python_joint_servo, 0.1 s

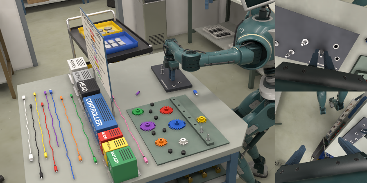R joints 156 43 -120 99 -43 103 -131, 355 -218 351, 0 0 -100, 0 100 0, 110. L joints 95 41 -100 99 93 -83 98, 474 174 37, 0 0 -100, -65 76 0, 18. Torso joints 336. Base. Camera -63 1774 986, 37 -77 -52, -92 -38 -8
right.servo_j([2.729, 0.747, -2.094, 1.728, -0.743, 1.802, -2.287])
right.gripper.move(0.110)
left.servo_j([1.662, 0.707, -1.742, 1.724, 1.621, -1.448, 1.719])
left.gripper.move(0.018)
torso.move(0.336)
base.move(0.000, 0.000, 0.000)

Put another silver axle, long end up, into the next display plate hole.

left.gripper.move(0.022)
